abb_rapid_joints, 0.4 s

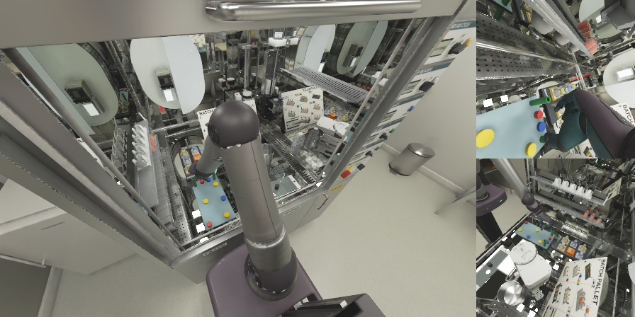R joints -5 34 6 113 19 -9 -51, 567 81 111, 19 -28 -94, 84 54 0, 29, tips 15 16 124, 15 78 126, 6 43 74, -10 40 66, -21 39 60. Torso joints 747. Base. Camera 16 120 784, 63 -29 -72, -42 -91 0
MoveAbsJ [-4.9,33.7,5.8,113.4,19.2,-9.1,-51.3], vmax, fine, tool0;
g_MoveTo 29.4;
Set_thumb [14.9,16.1,124.5];
Set_index [14.8,77.7,125.8];
Set_middle [6.2,43.3,74.2];
Set_ring [-9.7,40.4,65.7];
Set_little [-21.4,38.9,59.7];
Set_torso [747.3];
Set_base [0.0,0.0,0.0];

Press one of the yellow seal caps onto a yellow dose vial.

MoveAbsJ [-6.9,36.1,9.7,129.9,14.2,-30.6,-51.4], vmax, fine, tool0;
Set_thumb [14.8,15.8,124.5];
Set_index [14.7,78.2,125.3];
Set_middle [6.7,43.3,74.1];
Set_ring [-9.7,40.5,65.2];
Set_little [-21.3,39.0,59.7];
Set_base [-0.1,-0.2,0.0];
